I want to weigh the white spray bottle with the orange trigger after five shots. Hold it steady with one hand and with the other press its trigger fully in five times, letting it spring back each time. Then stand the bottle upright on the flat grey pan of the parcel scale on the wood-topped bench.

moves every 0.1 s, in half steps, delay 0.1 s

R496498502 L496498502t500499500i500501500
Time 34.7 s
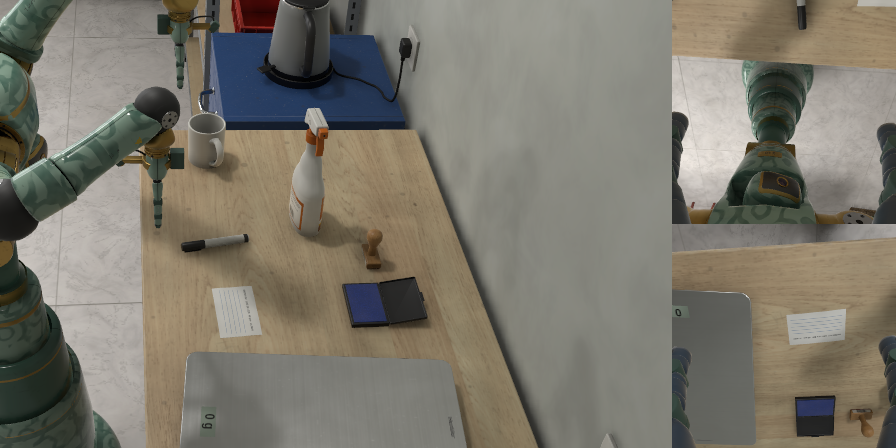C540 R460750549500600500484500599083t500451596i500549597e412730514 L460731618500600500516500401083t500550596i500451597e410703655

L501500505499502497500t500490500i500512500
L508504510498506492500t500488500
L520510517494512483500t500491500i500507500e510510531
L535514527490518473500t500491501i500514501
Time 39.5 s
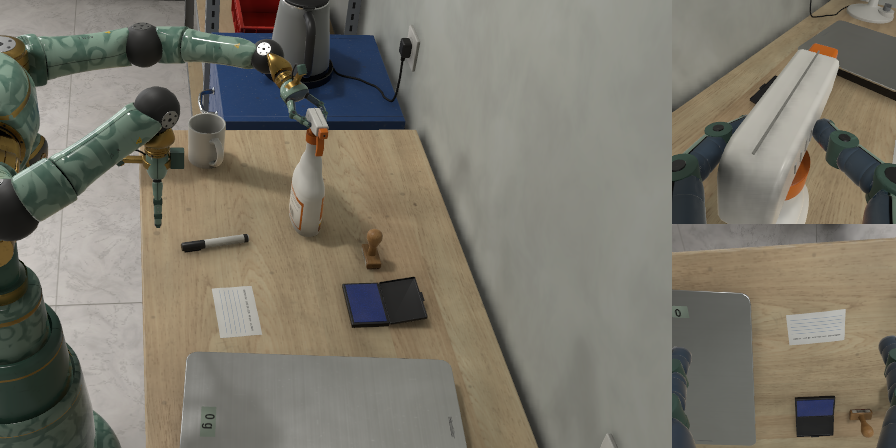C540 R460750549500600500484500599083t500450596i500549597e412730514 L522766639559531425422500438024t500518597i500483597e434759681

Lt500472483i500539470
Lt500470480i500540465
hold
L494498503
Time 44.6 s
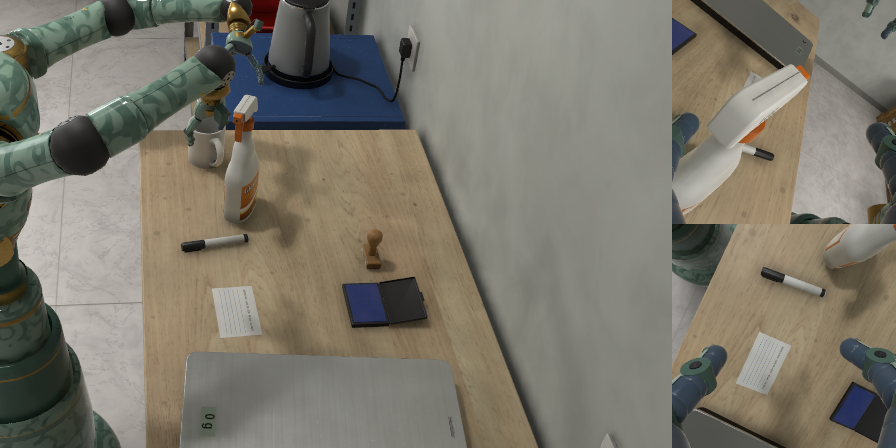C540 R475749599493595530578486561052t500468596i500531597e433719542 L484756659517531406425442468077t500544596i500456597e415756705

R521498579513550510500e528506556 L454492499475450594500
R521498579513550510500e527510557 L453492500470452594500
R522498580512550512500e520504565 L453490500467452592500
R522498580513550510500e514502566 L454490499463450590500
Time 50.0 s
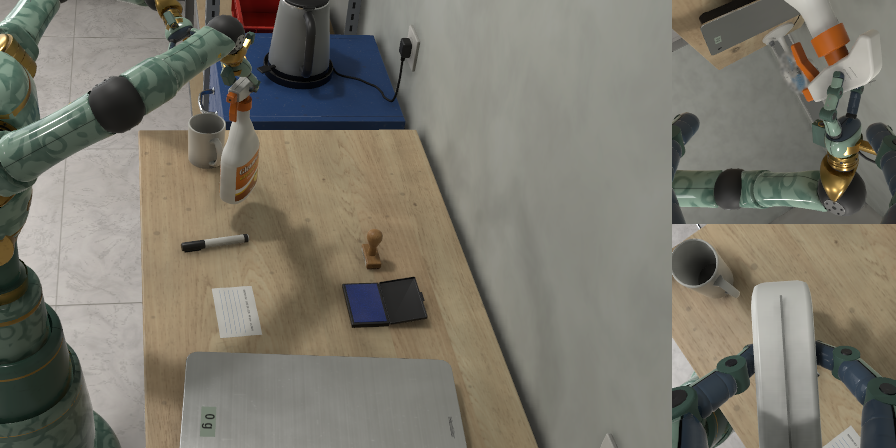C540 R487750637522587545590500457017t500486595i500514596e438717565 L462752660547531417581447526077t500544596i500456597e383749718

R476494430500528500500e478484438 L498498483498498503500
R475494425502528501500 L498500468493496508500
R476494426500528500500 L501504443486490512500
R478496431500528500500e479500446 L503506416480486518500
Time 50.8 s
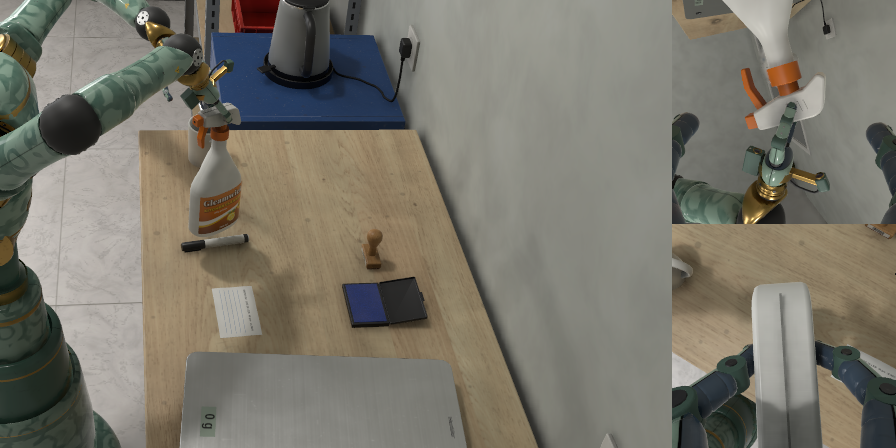C540 R479749610538587532564500423017t500486595i500514596e427714541 L463754632553524419584475547078t500544596i500456596e397735710

R492494479500514500500e501508487 L502504434484488516500
R494494487500510500500e502506492 L500502461490494508500
L498500483495498504500
L496498495
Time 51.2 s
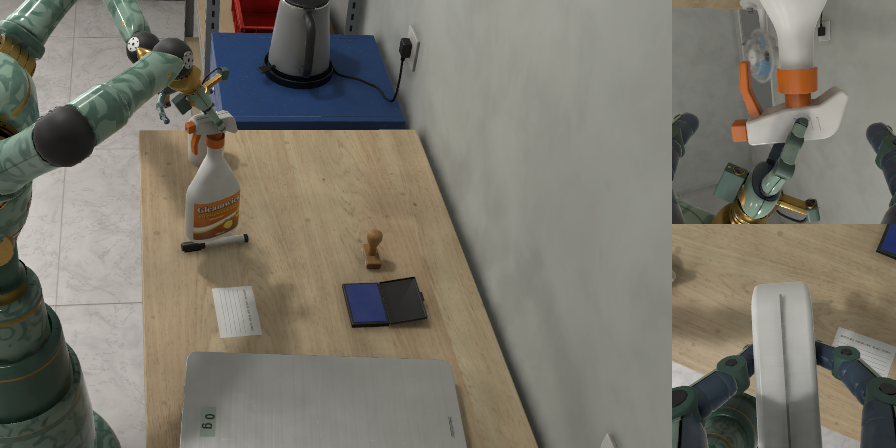C540 R477749605541587528556500417017t500486595i500514596e427715539 L464755619556521420582489555078t500544596i500456596e404727702

hold
hold
L497498501
hold
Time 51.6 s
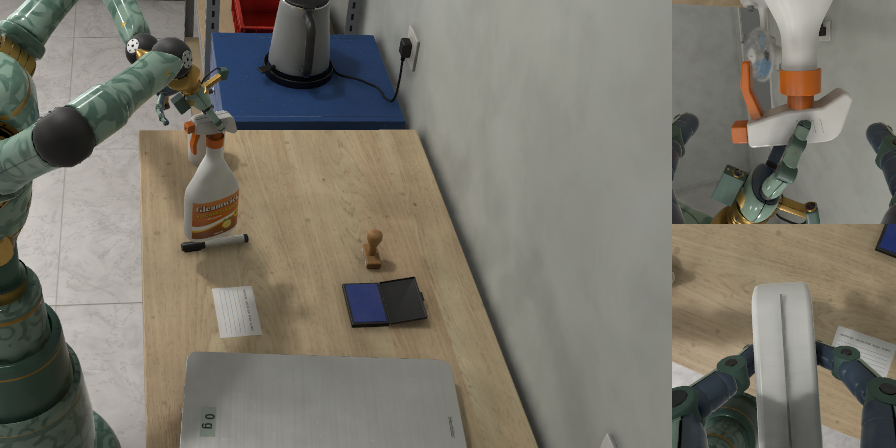C540 R477749606541587528556500417017t500486595i500514596e427715539 L464755619556521420582490556078t500544596i500456596e404727702

R497496501 L497498501
R496496502 L496498502
hold
hold
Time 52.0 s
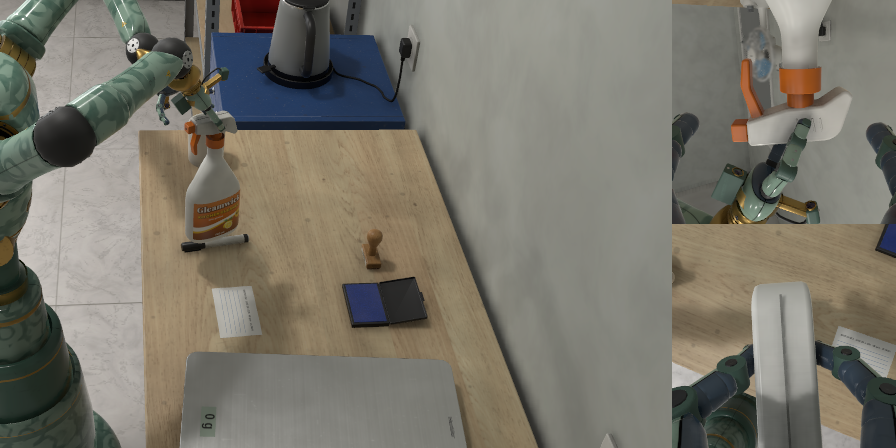C540 R477749606541587528556500417017t500486595i500514596e427715539 L464755619556521420582489556078t500544596i500456596e403728703

hold
L501500491
L507504481498498499500
L518508466
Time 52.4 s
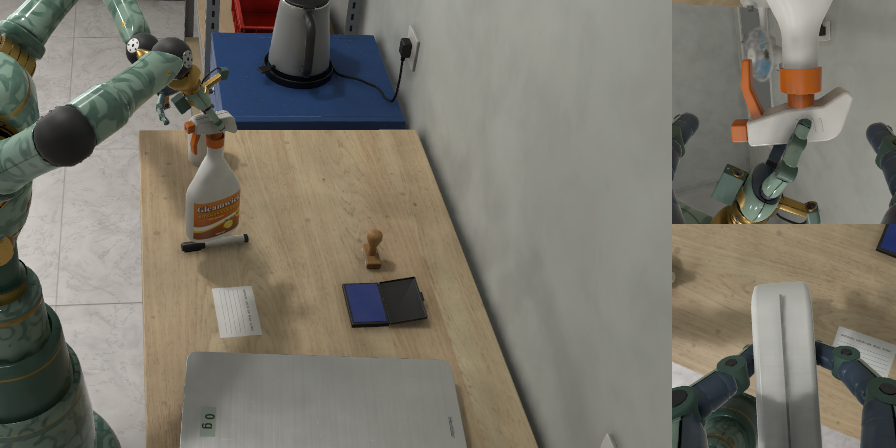C540 R477749606541587528556500417017t500486595i500514596e427715539 L464755619556521420583489555078t500544596i500456596e404727702

L526510452
L531510447
L531510451
L523508465
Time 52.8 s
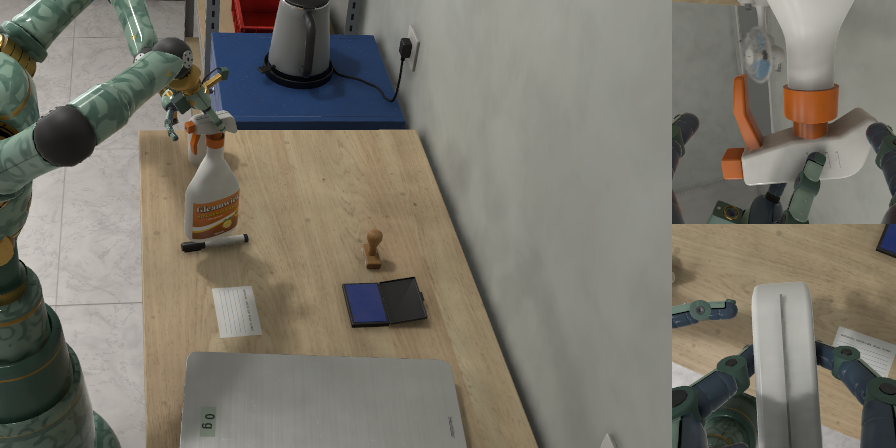C540 R478749606541587528556500417017t500486595i500514596e427715539 L471758608557520420582490556078t500544596i500456596e416726691

Rt500528482i500461465 L513504478t500494500i500507500
L504500489t500487500i500513500
L501500498t500488500i500513500
L502498504i500511500
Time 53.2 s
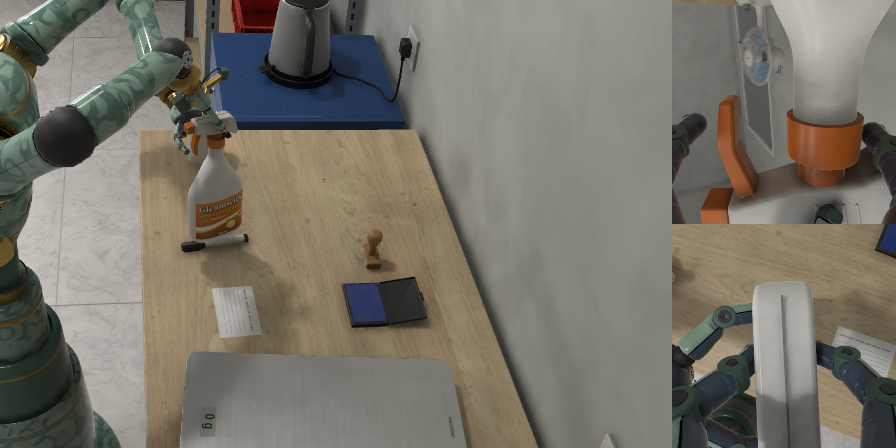C540 R477749606541587528556500417017t500486595i500515596e427715539 L474759603557520421582490556062t500537596i500464597e419726688

L503496506t500495502i500513501
L504496509t500482500i500535493
L506498510t500468493i500550478
Lt500468492i500550476
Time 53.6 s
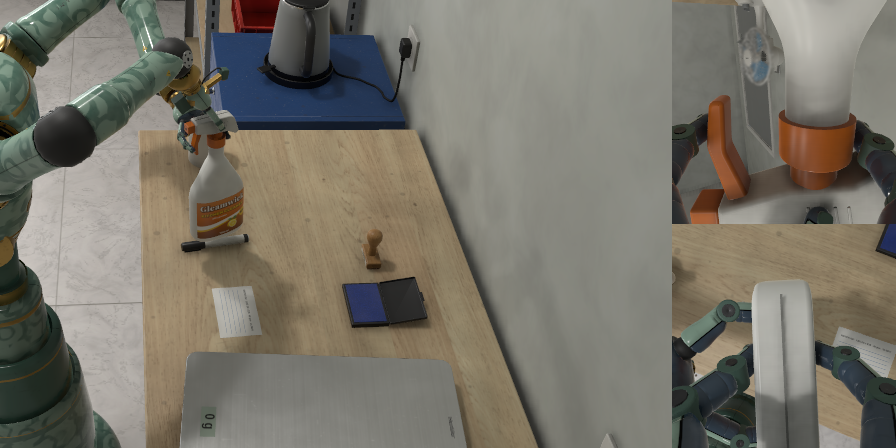C540 R478749606541587528556500417017t500486596i500514596e427715539 L475759604557521420582489556051t500531597i500470597e419728689

Lt500468488i500545471
Lt500468486i500545470
Lt500471489i500542476
L497494501t500481495i500532488
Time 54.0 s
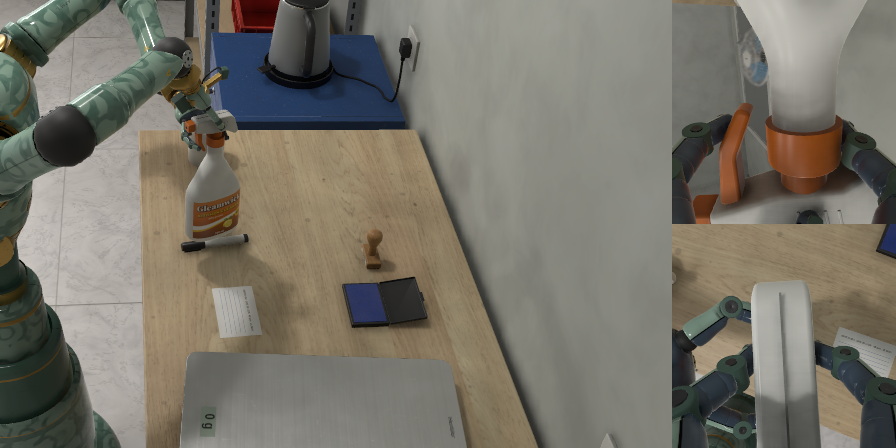C540 R478749606541587528556500417017t500486596i500514596e427715539 L476759605557521420582489556042t500526597i500473597e419728689

L490496497t500494500i500513499
L484498491t500502500i500500501
L486498492t500503500i500498500
L492498498t500502500i500499500
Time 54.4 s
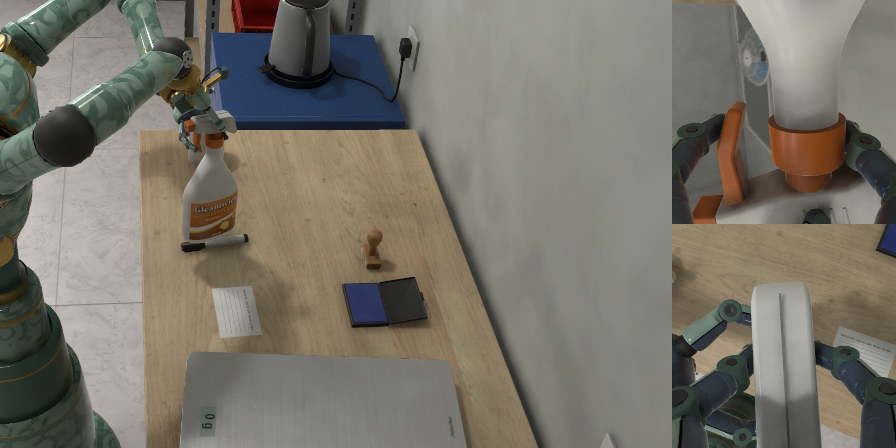C540 R477749606541587528556500417017t500486596i500514596e427715539 L474759604557520421582490556052t500531597i500468598e419727688

Lt500505500i500496499
Lt500504500i500495499
Li500495499
Lt500503500i500498500
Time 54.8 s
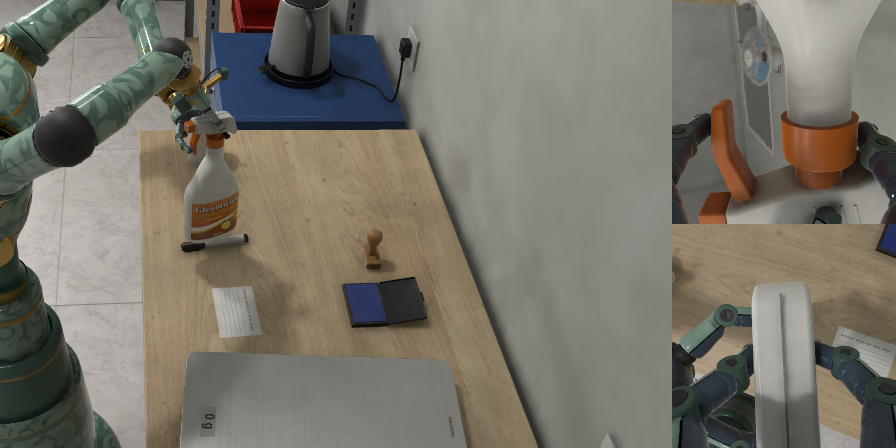C540 R477749606541587528556500417017t500486596i500514596e427715539 L474759603557520420582490556064t500538597i500463597e419726688

L499498502t500493500i500511500
L501498505t500493500
L505498508i500505500
L505496508t500485500i500521499
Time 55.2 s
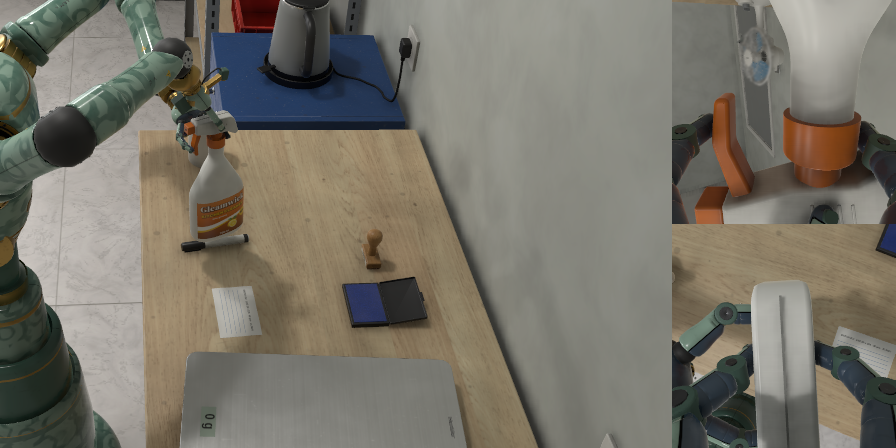C540 R478749606541587528556500417017t500486596i500514596e427715539 L475759604557520420582490556059t500535596i500465597e419727689

L504496505t500473495i500543488
L502496504t500467490i500553476
hold
Lt500468486i500546472
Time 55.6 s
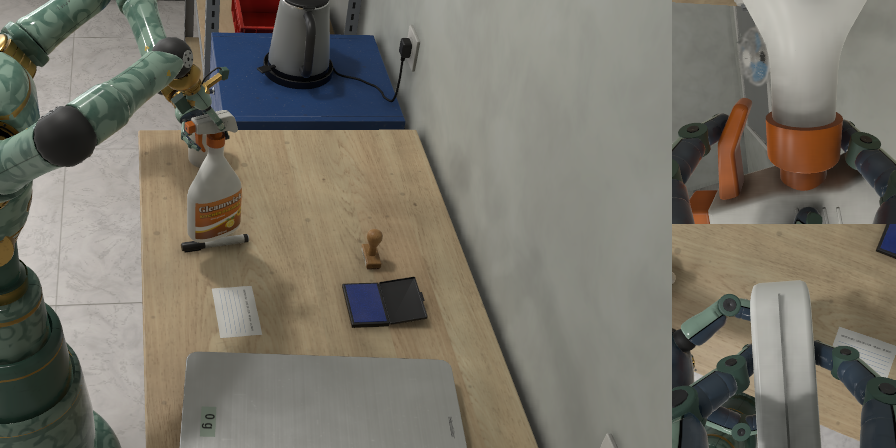C540 R478749606541587528556500417017t500486596i500514596e427715539 L476759605557521420582490556043t500526596i500472597e419728689

Lt500471488i500543477
L494498499t500484497i500525494
L486498492t500501500i500501500
L483498490t500503500i500498500
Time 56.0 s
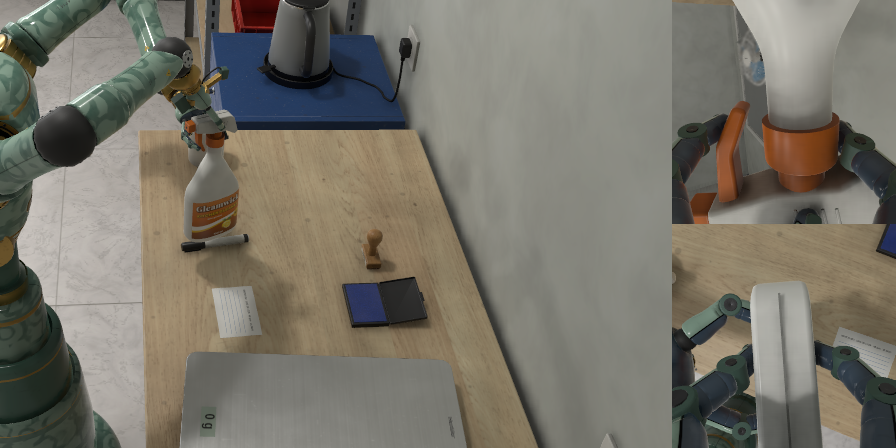C540 R477749606541587528556500417017t500486596i500514596e427715539 L475759605557520421582489556044t500527596i500472597e419727689

Lt500502500i500497500
Lt500505500i500496500
Lt500504500i500495500
Lt500504500i500495500
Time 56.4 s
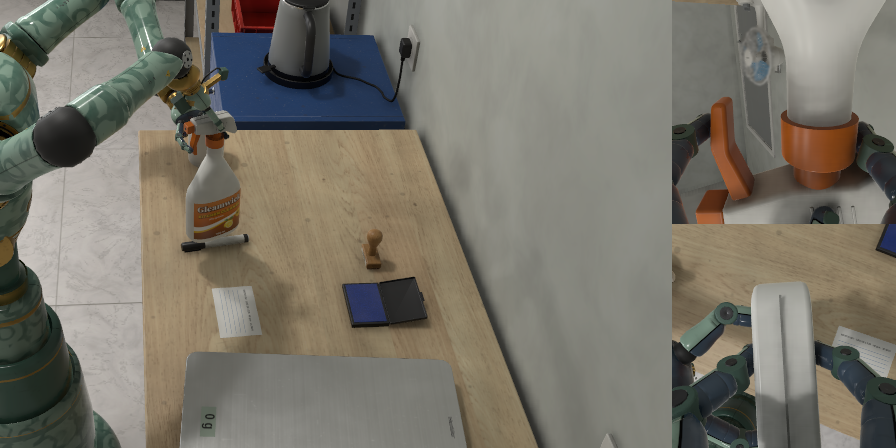C540 R477749606541587528556500417017t500486596i500514596e427715539 L474759603557520420582490556061t500536596i500464597e419727688

Lt500503500i500499500
Lt500494501i500506500
L501498503t500493500i500511500
L503498506t500495500i500507500
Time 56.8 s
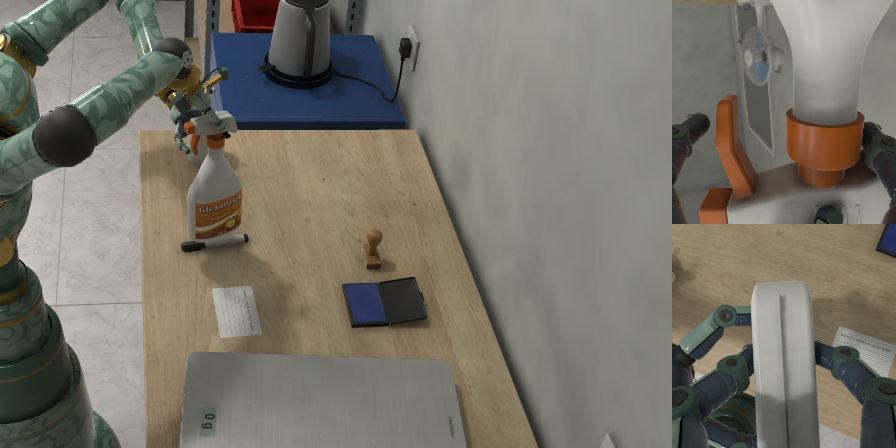C540 R478749606541587528556500417017t500486596i500514596e427715539 L474759604557520421582490556063t500538597i500464597e419727688

L505498508t500491500i500511500
L507496509t500479498i500534494
Lt500468491i500551480
Lt500469490i500552476
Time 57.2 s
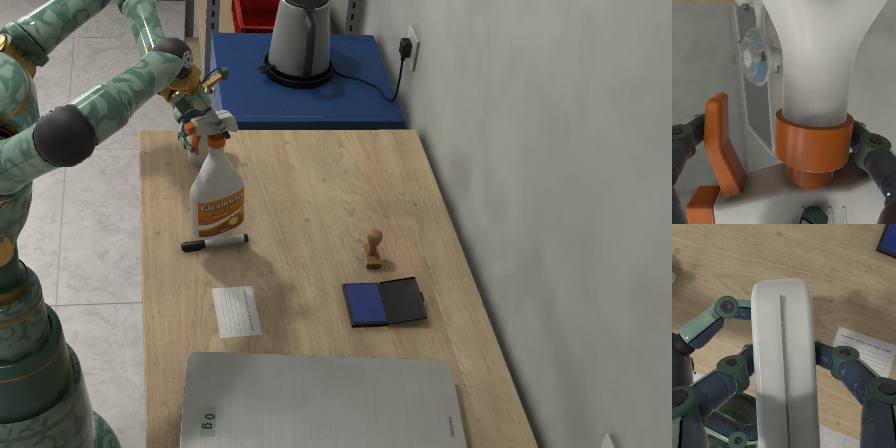C540 R478749606541587528556500417017t500486596i500514596e427715539 L476759605557520420582489556051t500529597i500467597e419728689

Lt500467486i500546472
Lt500468486
L497498501t500477493i500535486
L489498496t500492499i500514498
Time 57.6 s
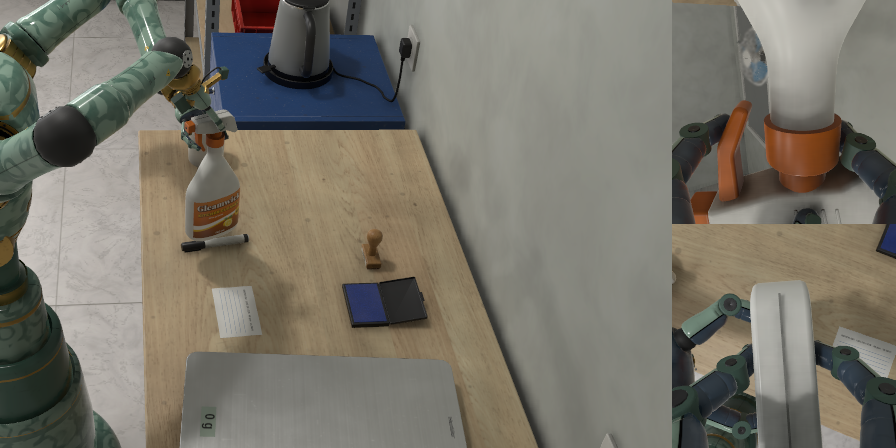C540 R477749606541587528556500417017t500486596i500514596e427715539 L476759605557520420582489556043t500526596i500472597e419728689

L484498491t500502500i500499500
L486498492t500503500i500497500
Lt500501500i500498500
Lt500505500i500496500
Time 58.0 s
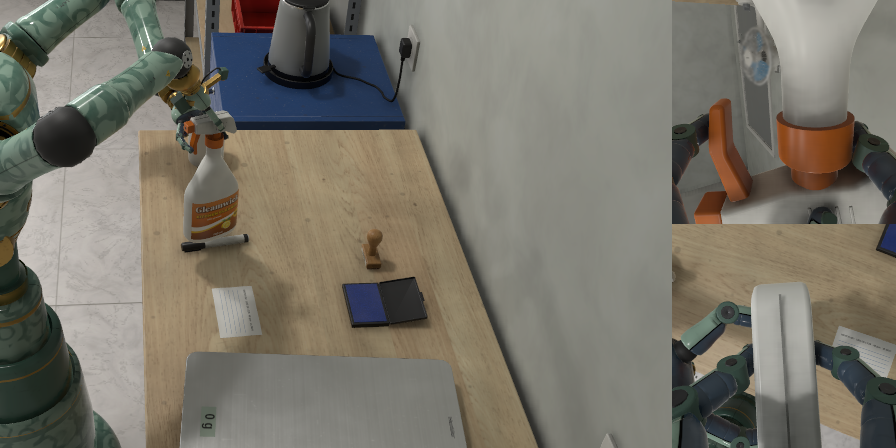C540 R477749606541587528556500417017t500486596i500514596e427715539 L474759604557520421582490556059t500534596i500465597e419727688

Li500495500
Lt500504500
Lt500503500i500499500
L499498502t500494500i500511500
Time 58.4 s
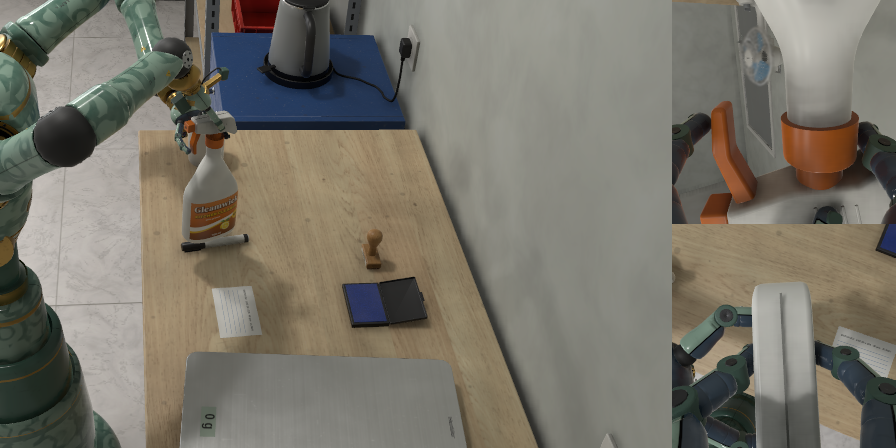C540 R477749606541587528556500417017t500486596i500514596e427715539 L474759603557520420582490556066t500538596i500461597e419727688

L501498505
L505498508t500492500i500502500
L505496508t500490500i500514500
L504496505t500478497i500538491
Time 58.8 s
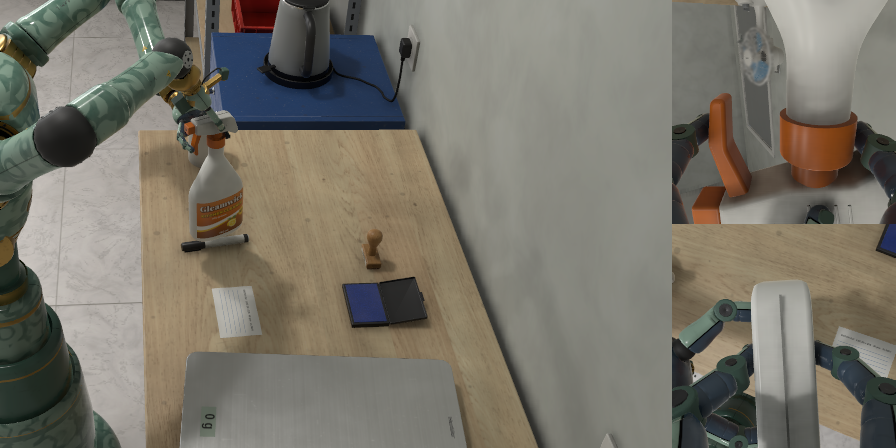C540 R478749606541587528556500417017t500486596i500514596e427715539 L475759604557520420582490556060t500534596i500464597e419727689

Lt500468491i500554476
L499498502
Lt500467485i500546472
Lt500468486
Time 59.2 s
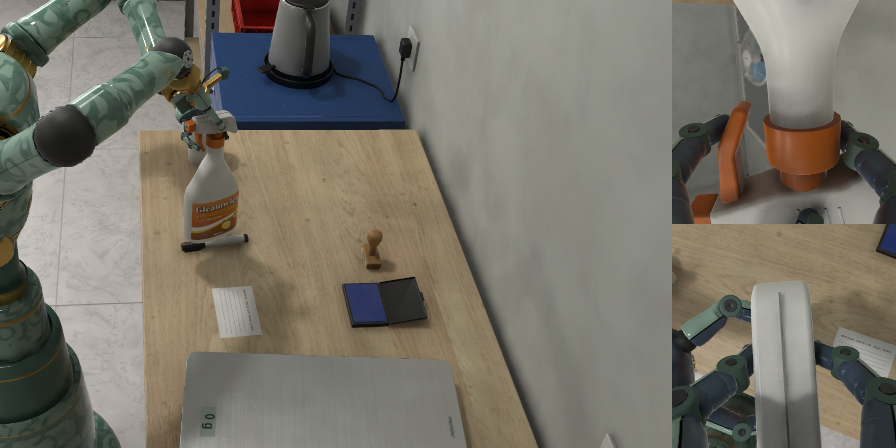C540 R478749606541587528556500417017t500486596i500514596e427715539 L476759605557520420582489556043t500527596i500472597e419728689

L494496499t500482496i500528492
L486498492t500501500i500501500
L483498490t500503500i500498500
Lt500502500i500497500
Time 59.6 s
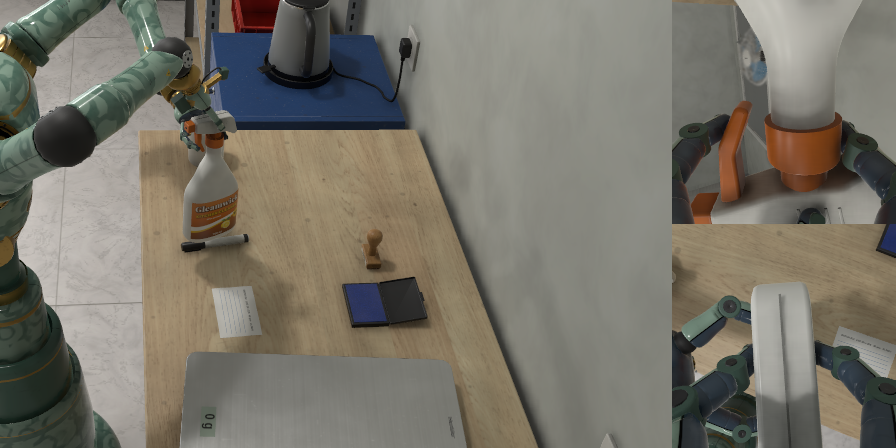C540 R477749606541587528556500417017t500486596i500514596e427715539 L475759604557520421582490556047t500529596i500471597e419727689

Lt500505500i500496500
Li500495500
Lt500504500i500495500
Li500499500
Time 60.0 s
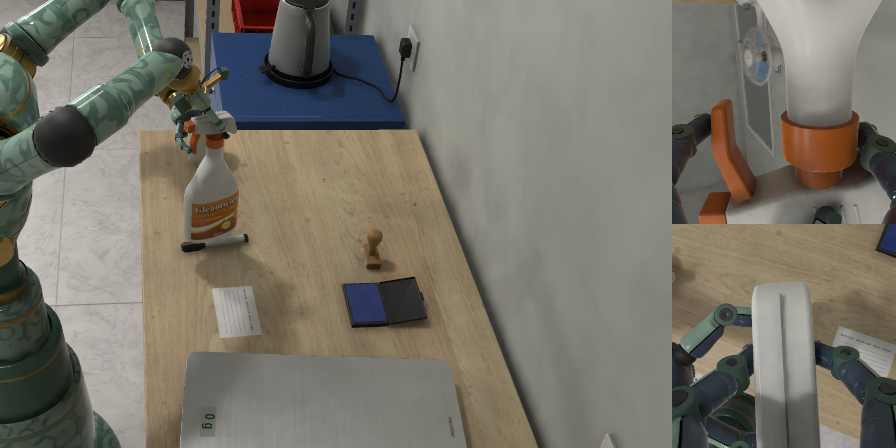C540 R477749606541587528556500417017t500486596i500514596e427715539 L474759603557520420582490556065t500538596i500462597e419727688

Lt500494501i500506500
L500498504t500493500i500512500
L505498508t500497500i500501500
L505498508t500490500i500512500
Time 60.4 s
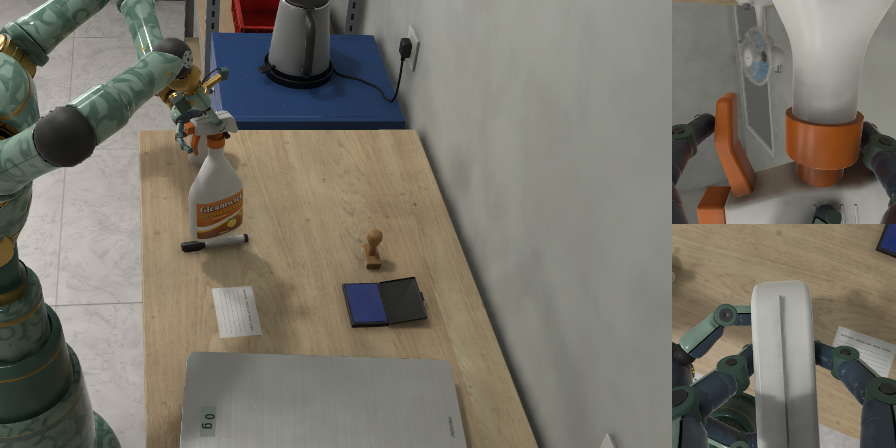C540 R477749606541587528556500417017t500486596i500514596e427715539 L474759604557520421582490556060t500536597i500466597e419727689

L505496508t500477497i500534494
L504496505t500466490i500551480
Lt500468489i500551478
Lt500467485i500545474
